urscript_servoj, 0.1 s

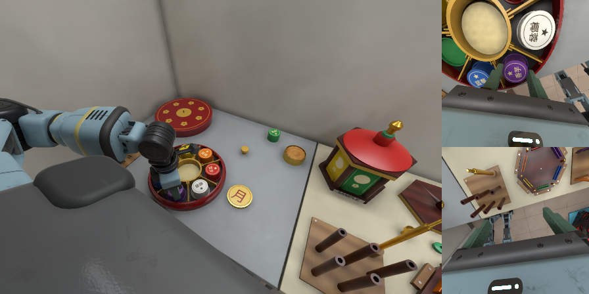R joints 131 64 -85 124 -73 102 -119, 390 -290 282, 1 1 -100, 0 -100 -1, 110. L joints 79 77 -75 135 70 -82 24, 329 329 50, 1 1 -100, -57 -82 -1, 50. Torso joints 430. Base. Head 34 46. Camera 168 45 541, 57 39 -72, 56 -83 0
servoj([2.2808, 1.1238, -1.4853, 2.1555, -1.2727, 1.7778, -2.0732]) # right
rq_move(0) # right
servoj([1.3752, 1.3478, -1.3066, 2.3597, 1.2290, -1.4312, 0.4132]) # left
rq_move(139) # left
set_torso([0.430])
set_base([0.000, 0.000, 0.0000])
set_head([0.5966, 0.8039])

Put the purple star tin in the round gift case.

servoj([2.2805, 1.1222, -1.4856, 2.1540, -1.2731, 1.7778, -2.0731]) # right
servoj([1.3695, 1.3462, -1.3093, 2.3552, 1.2221, -1.4252, 0.4114]) # left
rq_move(165) # left
set_head([0.5945, 0.8034])
